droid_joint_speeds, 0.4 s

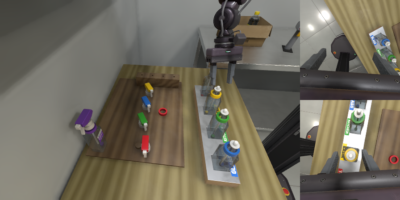R joints 64 133 -101 135 -40 12 -141, 215 -392 211, 27 33 -91, 77 -64 0, 54. L joints 147 -8 -135 98 -28 49 -159, 440 -50 383, 0 0 -100, 0 -100 0, 110. Torso joints 914. Base. Camera 723 -284 562, -52 -49 -70, -67 74 -2

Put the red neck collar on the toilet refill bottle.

[0.00, 0.03, 0.03, 0.02, -0.02, 0.02, 0.01, 0.51, 0.02, 0.01, 0.01, 0.01, 0.00, 0.02, 0.00, 0.00, -0.001, 0.000, 0.000, 0.000]
